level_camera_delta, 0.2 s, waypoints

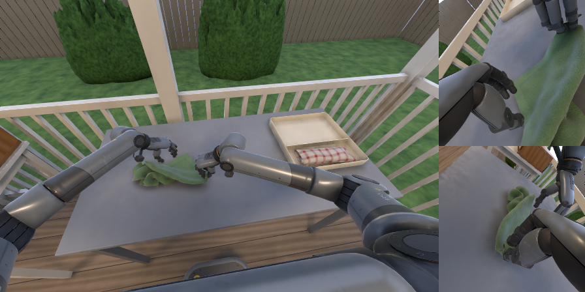R -56 605 348, -1 100 -1, -99 -1 17, 2, tips 16 36 124, 24 53 126, 6 56 125, -13 47 121. L -241 607 442, 1 100 0, -78 1 -63, 40, tips 16 -19 123, 26 -75 124, 6 -75 125, -15 -75 121. Base. Head -8 50. Camera 1476, 0 77 64, 100 0 0

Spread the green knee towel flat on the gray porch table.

R501500501500500500498t507542476i498473486m500487494r500500500 L540514528500500500501t500500500i500500500m500500500r500501500 B500500500
